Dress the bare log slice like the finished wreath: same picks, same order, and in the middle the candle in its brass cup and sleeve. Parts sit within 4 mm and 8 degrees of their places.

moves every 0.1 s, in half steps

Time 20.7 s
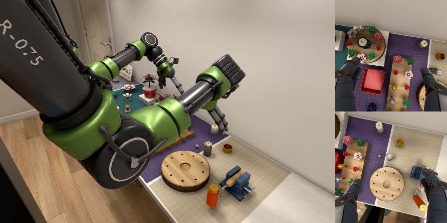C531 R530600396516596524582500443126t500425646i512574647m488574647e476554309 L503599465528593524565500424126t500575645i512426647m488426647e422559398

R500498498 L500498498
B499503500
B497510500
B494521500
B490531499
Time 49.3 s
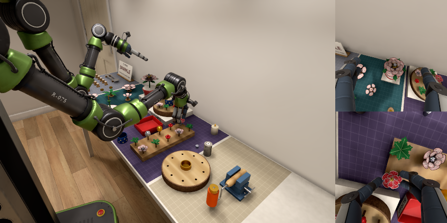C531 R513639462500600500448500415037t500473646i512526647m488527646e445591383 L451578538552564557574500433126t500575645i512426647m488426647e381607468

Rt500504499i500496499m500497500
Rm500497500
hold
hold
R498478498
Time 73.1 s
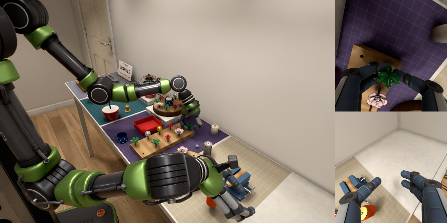C531 R543611327577563491489500401042t500470646i512529647m488529647e421609337 L524645448500600500583500445003t500511630i512491631m488491631e423593450

L500428490
L502426473
L506442440
L511464405
L514484374
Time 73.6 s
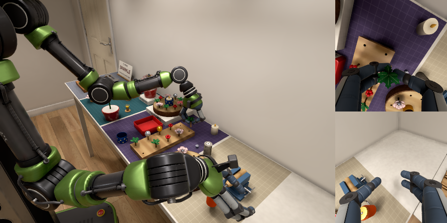C531 R543611327577563491489500401042t500470646i512529647m488529647e421609337 L525632441500600500583500445003t500511630i512491631m488491631e425592447

L517494357
L518496349
L518498349
L516498351
L515500360
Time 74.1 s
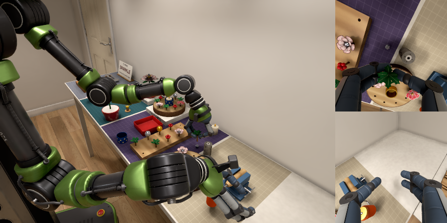C531 R543611327577563491489500401042t500470646i512529647m488529647e421609337 L529631412500600501583500445003t500511630i512491631m488491631e430587435

L513512382
L509526409
L505540444
L501544471
L498534490
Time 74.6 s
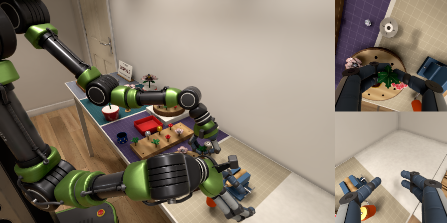C531 R543611327577563491489500401042t500470646i512529647m488529647e421609337 L531637394500600501583500445003t500511630i512491631m488491631e433582427

hold
hold
hold
hold
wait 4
L498500500500494500500
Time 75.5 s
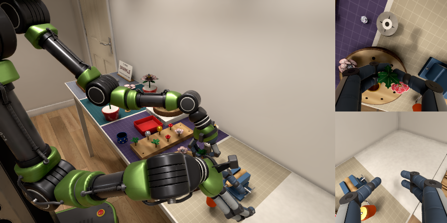C531 R543611327577563491489500401042t500470646i512529647m488529647e421609337 L531639394500600500583500445003t500511630i512491631m488491631e433583427

L498500498500490500500
L499500496500486500500
L499500496500486500500
L498504498
L498510500
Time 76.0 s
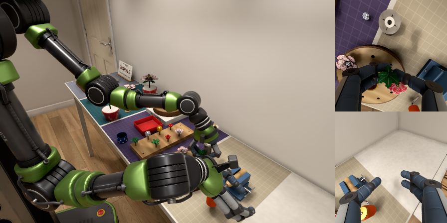C531 R543611327577563491489500401042t500470646i512529647m488529647e421609337 L532640393500600500587500451003t500511630i512491631m488491631e433582426

L498516500
L498522500
L500524498
L500524498
L500516498
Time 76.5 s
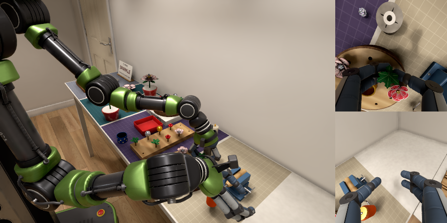C531 R543611327577563491489500401042t500470646i512529647m488529647e421609337 L532644393500600500588500452003t500511630i512491631m488491631e434582426

L498508500
hold
hold
Lt500504500i500496500m500496500
Lt500512500i500487500m500487500
